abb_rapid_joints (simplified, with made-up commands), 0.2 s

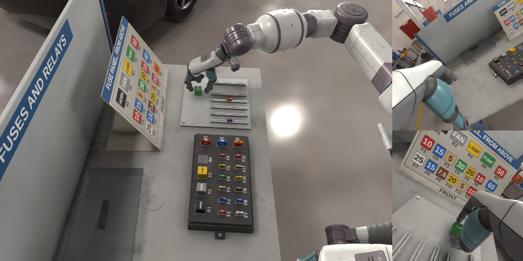R joints 139 81 -100 106 71 -58 34, 750 -508 40, 5 -1 -100, 100 -5 5, 23, tips 22 28 153, 22 89 155, 9 54 93. L joints 151 70 -67 136 -84 101 -114, 501 247 288, 0 0 -100, -100 0 0, 119, tips 22 14 152, 30 -130 154, 6 -130 154. Torso joints 279. Camera 740 411 905, 1 -63 -77, -100 -4 1
T_ROB_R: MoveAbsJ [139.1,80.7,-99.7,106.4,71.4,-58.2,34.2], v10, fine, tool0;
T_ROB_R: g_MoveTo 23.1;
T_ROB_R: Set_thumb [21.5,27.9,153.2];
T_ROB_R: Set_index [22.0,88.7,154.9];
T_ROB_R: Set_middle [9.0,54.1,92.9];
T_ROB_L: MoveAbsJ [151.4,69.8,-67.3,136.0,-84.4,101.0,-114.1], v10, fine, tool0;
T_ROB_L: g_MoveTo 119.0;
T_ROB_L: Set_thumb [21.5,13.6,151.9];
T_ROB_L: Set_index [29.9,-129.6,153.6];
T_ROB_L: Set_middle [5.8,-130.1,154.5];
Set_torso [279.1];

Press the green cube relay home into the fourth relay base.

T_ROB_R: MoveAbsJ [139.0,80.8,-99.7,106.4,71.4,-58.1,34.2], v10, fine, tool0;
T_ROB_R: g_MoveTo 22.1;
T_ROB_R: Set_thumb [21.6,29.5,153.2];
T_ROB_R: Set_index [22.5,86.7,154.9];
T_ROB_R: Set_middle [8.9,54.0,93.0];
